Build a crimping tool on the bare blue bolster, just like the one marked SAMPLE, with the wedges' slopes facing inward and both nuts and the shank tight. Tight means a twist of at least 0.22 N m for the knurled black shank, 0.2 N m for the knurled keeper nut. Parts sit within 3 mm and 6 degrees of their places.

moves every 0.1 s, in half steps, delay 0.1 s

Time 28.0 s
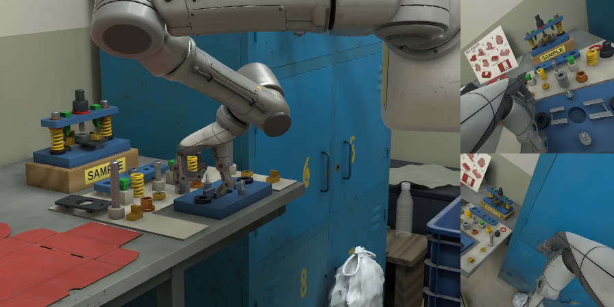C515 R553543692507599486416513552104t509490633i525612635m507613635r489613631e637538711 L486610598500600509597502476045t512489632i515404635m507453580r489457571e465522523

Li501493499
Lt499505499
Lt500502500
hold
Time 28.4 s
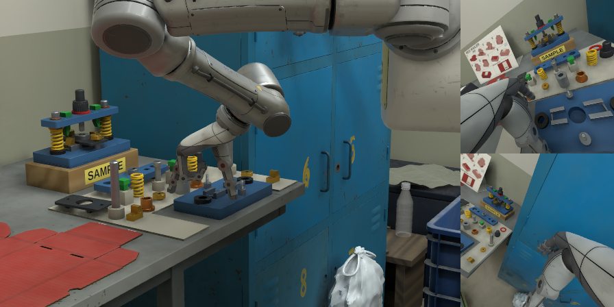C515 R553543692507599486416513552104t509490633i525612635m507613635r489613631e637538711 L486610598500600509597502476074t509510633i516387634m507453580r489457571e465522523

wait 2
L497480497498514502500t501494501i500508502
L490464494497534505500t502491501i500511502
L484460491493558506500t502489501i500513501e500428453
L479466490492576508500t502490500i500510500e503422442
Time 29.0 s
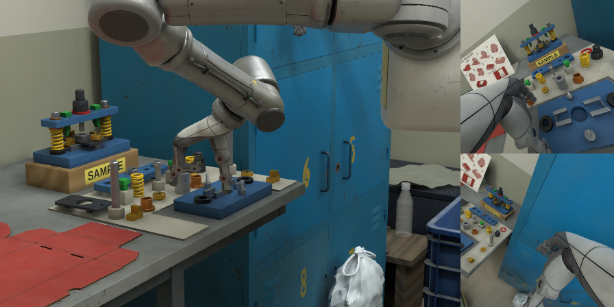C515 R553543692507599486416513552104t509490633i525612635m507613635r489613631e637538711 L484605598499600506589504454059t510501634i516399636m507453580r489457571e464513517

L475468491492586508500t502490500i500509499e508422435
L473468490491588506500t502491500i500509500e512420436
L475468489488590503500t502490500i500510500
L475470489488590501500t502490500i500510500
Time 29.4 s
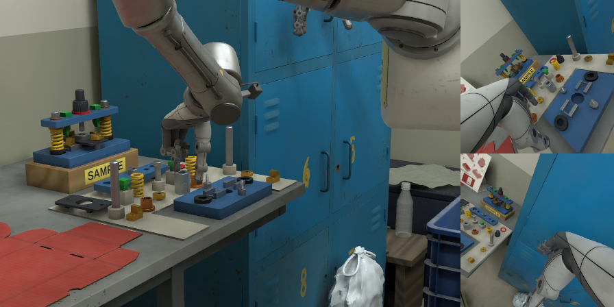C515 R553543692507599486416513552104t509490633i525612635m507613635r489613631e638538711 L478599596495600499542501409040t512489634i516411636m507453580r489457571e467496506

L475468491488590501500t502491500i500510500
L474468492487590499500t502492500i500511500
L474468492485588497500t501493500i500511500
L473468490485588495500t501492500i500506500e526438580
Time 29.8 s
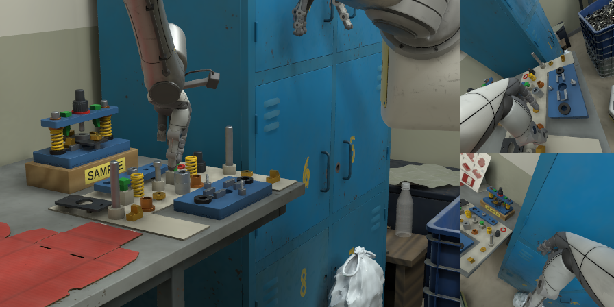C515 R553543692507599486416513552104t509490633i525612635m507613635r489613631e638538711 L473593594492600494485493401025t514479634i516423636m507453580r489457571e470483508

L474468492483588496500t502491500i500505500e520466580
L473470490482588494500t500499500i500505499e505500567
L475470489480588492500t500496499i501510498m500500498r500499498e491530551
L475472489477588491500t500499500i500501500m500500501r500499500e482554547
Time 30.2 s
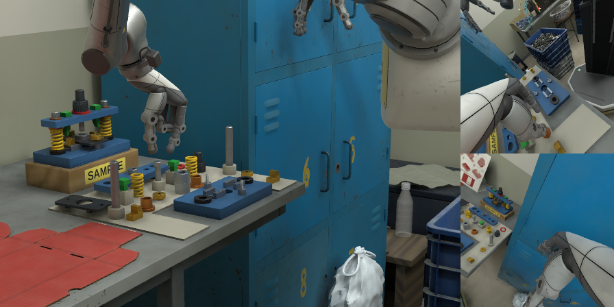C515 R553543692507599486416513552104t509490633i525612635m507613635r489613631e638538711 L467587593489599489428485433014t515472634i517431635m507453580r489457571e474475523

L473476490477588489500t500499500i500499500m500500501e480570549
L473480490477586489500t500495499i500503499m500500499r500501500e487566562
L475486489475586487500t500498500i499498500m499500500r500501500
L475494491475586487500t500497500i500501500m499500500
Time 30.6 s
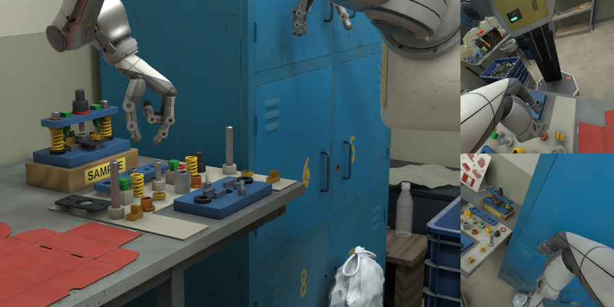C515 R553543692507599486416513552104t509490633i525612635m507613635r489613631e638538711 L460582590487597481401487501008t516468633i517434634m507453579r489457571e471489536

L478516493476584485500t500501501i499496501m500500501r500500501
L480540494477576487500
L489568494484548491500
L497584497491522498500e495592526
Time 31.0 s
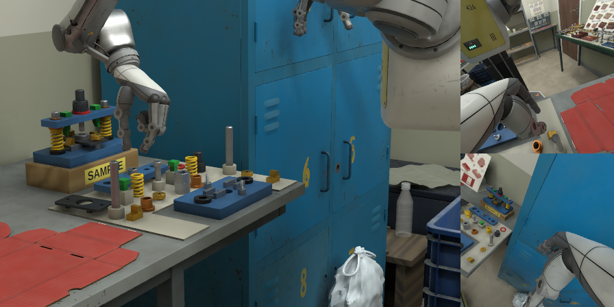C515 R553543692507599486416513552104t509490633i525612635m507613635r489613631e638538711 L456587589484596475413499550010t515469634i516431635m507453580r489457571e474496550

L501584496e491592504
L502574498
L504558499
L504542499
